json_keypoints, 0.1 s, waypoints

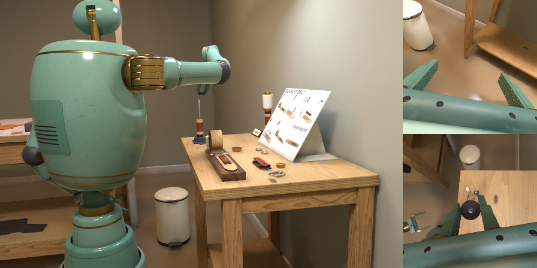R 650 -31 1127, 31 50 -81, 85 -53 0, 33. L 296 226 599, 81 -22 -54, -33 -94 -12, 110. Base. Camera -703 -976 1201, 80 57 -17, 57 -82 -4
{"right": {"points": [613.0, -91.1, 1223.9, 627.8, -17.2, 1126.8, 672.7, -45.2, 1126.8]}, "left": {"points": [197.9, 252.7, 663.4, 274.0, 165.1, 591.6, 317.2, 286.7, 606.6]}, "base": [0.0, 0.0, 0.000]}

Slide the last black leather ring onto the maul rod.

{"right": {"points": [618.5, -80.2, 1223.4, 637.3, -9.1, 1126.3, 673.1, -31.0, 1126.3]}, "left": {"points": [197.6, 253.1, 664.6, 273.7, 165.4, 592.8, 317.0, 287.1, 607.8]}, "base": [-0.1, -0.4, 0.001]}
